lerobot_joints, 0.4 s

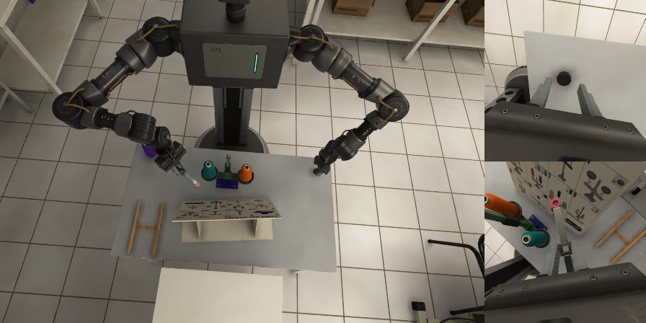R joints 76 47 -86 131 -71 -22 -65, 439 -200 281, 24 30 -92, 79 -61 0, 23. L joints 66 62 -123 106 -38 -24 26, 320 435 52, 0 0 -100, 98 -17 0, 50. Torso joints 843. Base. Camera 871 -4 1388, -40 4 -92, -1 100 5
{"right_j1.pos": 76.1, "right_j2.pos": 47.4, "right_j3.pos": -85.5, "right_j4.pos": 131.0, "right_j5.pos": -71.4, "right_j6.pos": -21.8, "right_j7.pos": -64.6, "right_grip.pos": 21, "left_j1.pos": 65.9, "left_j2.pos": 61.7, "left_j3.pos": -123.1, "left_j4.pos": 105.6, "left_j5.pos": -38.3, "left_j6.pos": -23.7, "left_j7.pos": 25.9, "left_grip.pos": 45, "t1.pos": 842.7, "forward.pos": 0.0, "left.pos": 0.0, "turn_left.pos": 0.0}

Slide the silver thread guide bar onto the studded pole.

{"right_j1.pos": 89.9, "right_j2.pos": 32.0, "right_j3.pos": -90.8, "right_j4.pos": 130.6, "right_j5.pos": -69.4, "right_j6.pos": -10.4, "right_j7.pos": -64.7, "right_grip.pos": 13, "left_j1.pos": 66.2, "left_j2.pos": 62.0, "left_j3.pos": -123.1, "left_j4.pos": 106.0, "left_j5.pos": -38.6, "left_j6.pos": -23.7, "left_j7.pos": 25.9, "left_grip.pos": 45, "t1.pos": 839.9, "forward.pos": 0.0, "left.pos": 0.0, "turn_left.pos": 0.0}
